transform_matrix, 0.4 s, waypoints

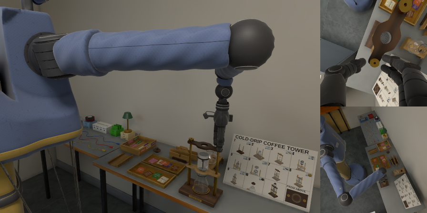R 684 -508 312, 1 0 -100, 84 54 1, 42, tips 0 -32 177, 15 32 178, -15 31 178. Base. Camera -183 -968 735, 68 69 -25, 71 -70 2
matrix: -0.537 0.843 0.010 0.684 0.843 0.537 -0.002 -0.508 -0.007 0.008 -1.000 0.312; gripper: 0.042; thumb: 0.000 -0.032 0.177; index: 0.015 0.032 0.178; middle: -0.015 0.031 0.178
base: 0.000 0.000 0.000

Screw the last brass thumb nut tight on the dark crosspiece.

matrix: -0.971 0.240 0.009 0.685 0.240 0.971 -0.007 -0.509 -0.010 -0.005 -1.000 0.314
base: 0.000 0.001 0.000
